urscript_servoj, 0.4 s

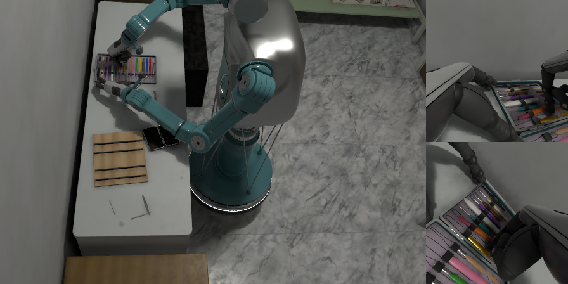R joints 68 34 -70 97 39 -83 56, 550 -168 198, -18 -9 -98, 98 0 -18, 0, tips 21 44 81, 17 50 125, 6 43 75. L joints 36 8 -38 83 38 -35 46, 574 -62 200, 4 -82 -57, -100 1 -8, 96, tips 15 12 123, 21 -106 124, 4 -106 125. Torso joints 256. Base. Camera 435 1192 1598, -15 -56 -82, -99 7 13
servoj([1.1818, 0.5957, -1.2146, 1.7002, 0.6846, -1.4518, 0.9791]) # right
rq_move(255) # right
set_thumb([0.021, 0.044, 0.081]) # right
set_index([0.017, 0.050, 0.125]) # right
set_middle([0.006, 0.043, 0.075]) # right
servoj([0.6236, 0.1368, -0.6574, 1.4483, 0.6634, -0.6075, 0.7943]) # left
rq_move(0) # left
set_thumb([0.015, 0.012, 0.123]) # left
set_index([0.021, -0.106, 0.124]) # left
set_middle([0.004, -0.106, 0.125]) # left
set_torso([0.256])
set_base([0.000, 0.000, 0.0000])

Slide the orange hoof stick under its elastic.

servoj([1.1343, 0.6733, -1.2248, 1.8505, 0.4996, -1.4035, 1.0787]) # right
set_thumb([0.021, 0.044, 0.080]) # right
set_index([0.017, 0.048, 0.125]) # right
set_middle([0.006, 0.044, 0.075]) # right
servoj([0.6237, 0.1365, -0.6576, 1.4474, 0.6637, -0.6070, 0.7939]) # left
set_thumb([0.015, 0.012, 0.124]) # left
